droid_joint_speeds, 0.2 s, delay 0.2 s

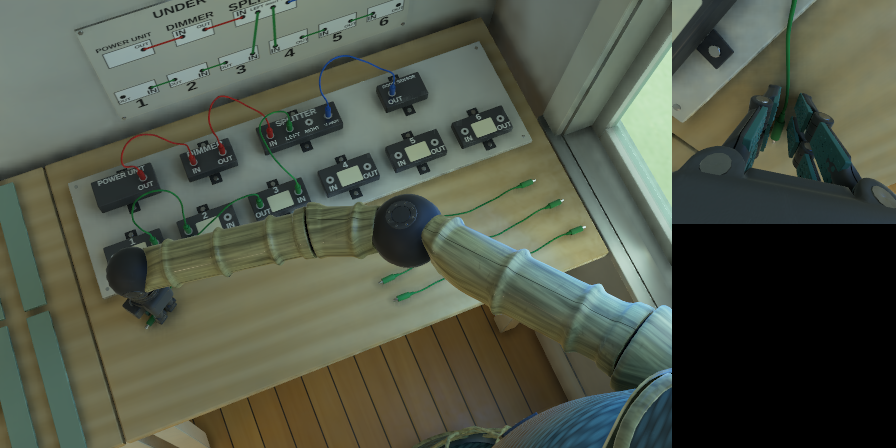R joints 72 -16 80 47 80 75 131, 753 366 22, 0 0 -100, -91 -42 0, 20. Torso joints 777. Camera 224 287 1571, 30 -19 -94, -53 -85 0

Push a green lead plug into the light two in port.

[0.00, 0.00, 0.00, 0.00, 0.00, 0.00, 0.00, 1.00, 0.000]
